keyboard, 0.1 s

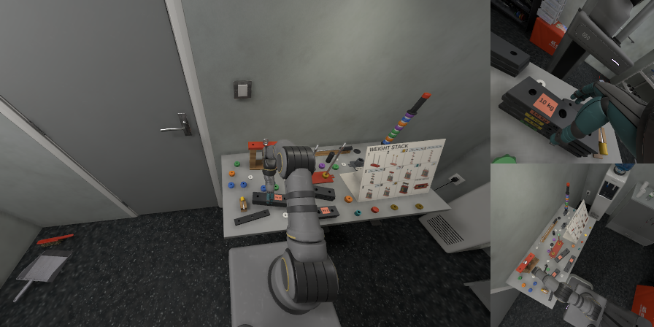R 129 716 422, 11 99 -3, -19 0 -98, 72, tips 13 -3 105, 18 81 106, 3 81 105. Base. Camera 790, 0 75 66, 100 0 0

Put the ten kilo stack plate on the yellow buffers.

> d1 f5 x7 thumb 0 2 0 index 0 -2 0 middle 0 -2 0
